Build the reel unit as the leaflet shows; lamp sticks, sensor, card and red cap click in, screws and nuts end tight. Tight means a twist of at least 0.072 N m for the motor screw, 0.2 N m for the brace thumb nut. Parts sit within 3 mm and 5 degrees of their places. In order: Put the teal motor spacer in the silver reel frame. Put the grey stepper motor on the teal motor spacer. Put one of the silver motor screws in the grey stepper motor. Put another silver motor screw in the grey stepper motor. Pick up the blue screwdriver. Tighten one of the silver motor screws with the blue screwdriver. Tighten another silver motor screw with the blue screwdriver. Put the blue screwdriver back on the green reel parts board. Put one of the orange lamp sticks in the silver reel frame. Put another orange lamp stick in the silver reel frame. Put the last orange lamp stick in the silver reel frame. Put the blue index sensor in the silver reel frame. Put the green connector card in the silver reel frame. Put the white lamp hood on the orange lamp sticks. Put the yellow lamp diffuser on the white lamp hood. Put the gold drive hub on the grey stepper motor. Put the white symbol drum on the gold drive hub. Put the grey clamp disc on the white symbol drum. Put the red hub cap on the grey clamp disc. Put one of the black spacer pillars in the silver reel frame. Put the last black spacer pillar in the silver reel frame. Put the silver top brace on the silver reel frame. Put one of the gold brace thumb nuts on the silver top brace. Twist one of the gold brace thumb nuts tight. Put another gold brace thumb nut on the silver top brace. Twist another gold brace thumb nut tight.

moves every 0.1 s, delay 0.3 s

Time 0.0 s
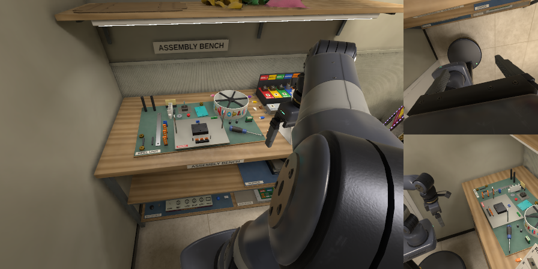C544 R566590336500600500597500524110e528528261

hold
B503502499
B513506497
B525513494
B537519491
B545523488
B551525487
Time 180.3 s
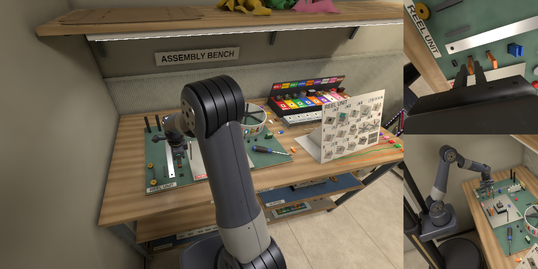C544 R477658369500600499475501597019e508543314

hold
hold
hold
hold
hold
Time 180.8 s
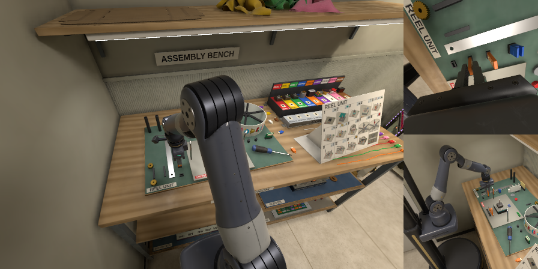C544 R477659369500600500475500597009e508543314

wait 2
R500490499
R502480499
R511474499
R523475500
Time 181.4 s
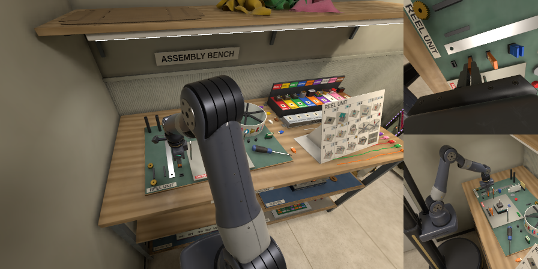C544 R477658369500600500475500597006e508543314

R540483500
R552493499
R558497500
R557497500500501500500
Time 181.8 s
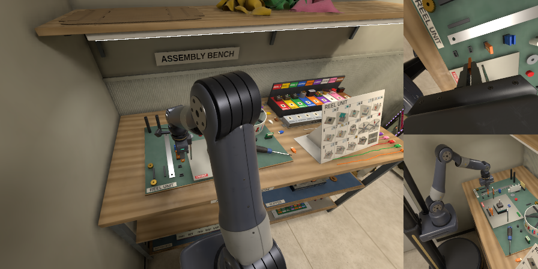C544 R484648369500600500474500597006e512539309

R558497500
R558498499
R551501499
R542504500
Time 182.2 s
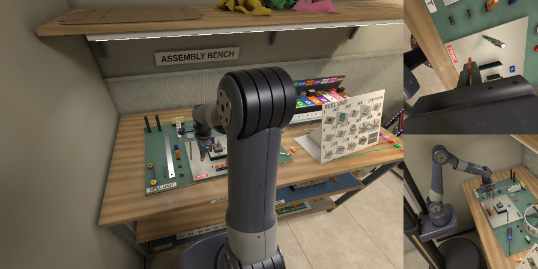C544 R508647369499600500475500597006e523535305

R524511500
R509515500500500499500
R501511499
R500504499
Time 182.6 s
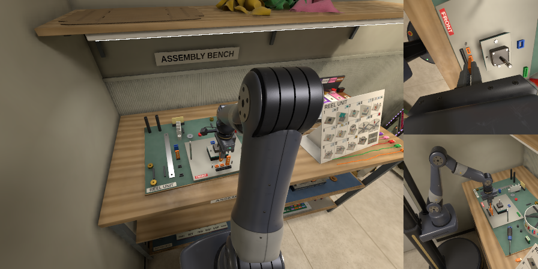C544 R526648368499600500475500597006e530534304

hold
hold
R500503500
R500505500
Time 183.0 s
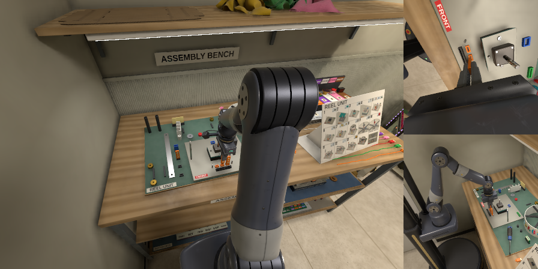C544 R529652368500600500475500597006e531536307

R500506500
R500505500
R500505499
R500505499
R500506499
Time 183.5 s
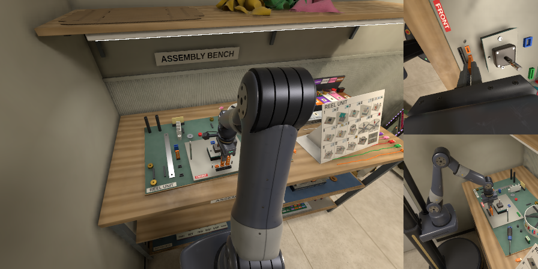C544 R529653368500600500475500597006e531536308

R500506500
R500505500
hold
hold
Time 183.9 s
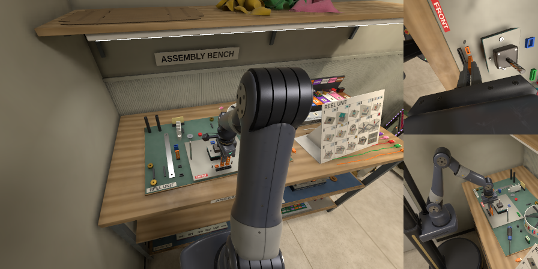C544 R528655369500600500475500597006e531537310

R500501499
R500500499
R500499499
hold
R500498500
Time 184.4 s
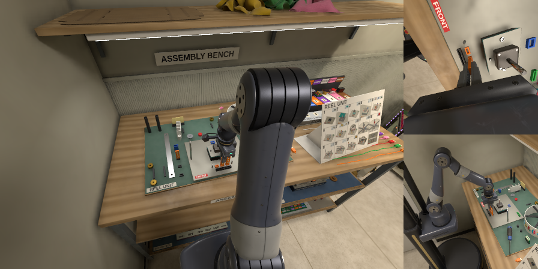C544 R528656368500600500475500597006e531537310

hold
hold
R500499499
hold
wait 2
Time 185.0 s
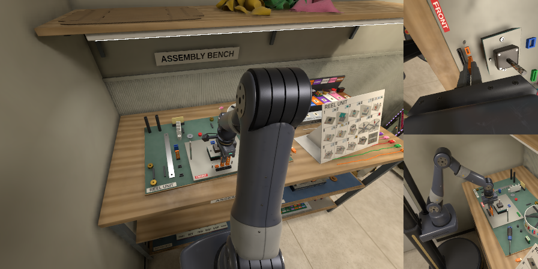C544 R528656368500600500475500597006e531537310

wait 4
R500500499500500500510
hold
hold
R501499500
hold
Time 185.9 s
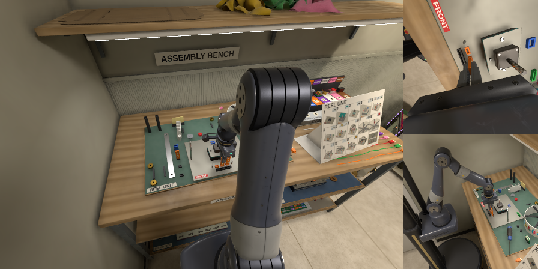C544 R528656368500600500475500597006e531537310

hold
R500498499
R500487499
R500474500
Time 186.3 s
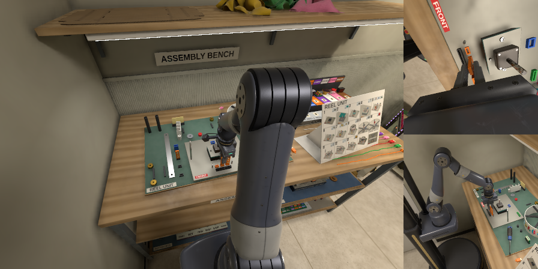C544 R529656368500600500475500597016e531537310

R497459501
R490453502
R470459506
R451474510499500500503
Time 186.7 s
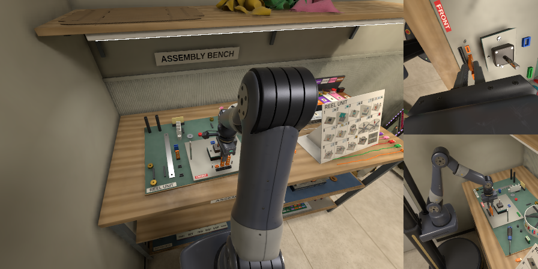C544 R528650369500600500475500597016e531535306

R441483513
R438485514
R438486513500500501500
R439488513
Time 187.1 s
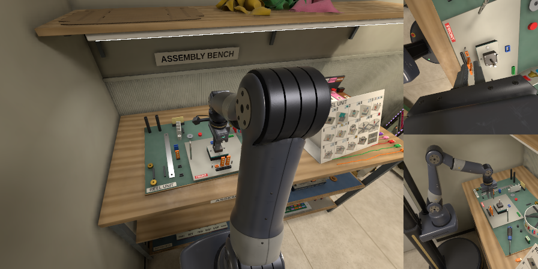C544 R516634371501600500476500597018e528533300

R442501512
R448518511
R465536507
R483546504
